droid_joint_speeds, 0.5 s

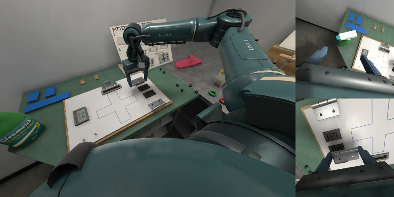R joints 105 46 -104 103 -81 85 54, 460 -203 92, 0 -1 -100, -2 100 -1, 80. L joints 140 68 -99 120 -80 99 -122, 396 302 309, 46 7 -88, 14 -99 -1, 105. Torso joints 307. Base. Head -31 49. Camera 96 -40 419, 56 -34 -76, -52 -86 0

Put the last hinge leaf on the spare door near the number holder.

[0.07, -0.43, 0.07, 0.30, 0.11, -0.07, 0.71, 0.40, 0.00, 0.00, 0.00, 0.00, 0.00, 0.00, 0.00, 0.05, 0.000, 0.000, 0.000, 0.000, 0.00, 0.00]
